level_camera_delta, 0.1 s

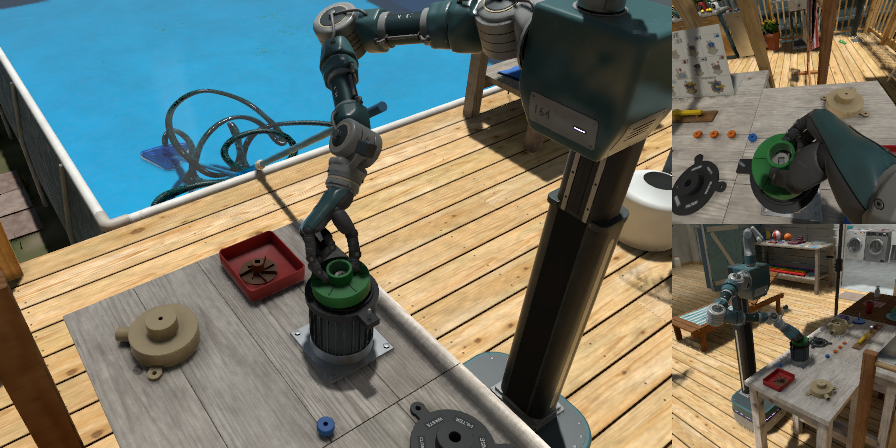R 4 675 734, 33 73 -60, -92 10 -38, 23, tips 15 21 124, 15 72 125, 6 45 63, -10 42 56, -22 42 51. Base. Camera 856, 0 62 79, 100 0 0

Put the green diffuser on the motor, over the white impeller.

R499502499499500503485t502520496i502481495m500500500r500500500l500500500 B500500500
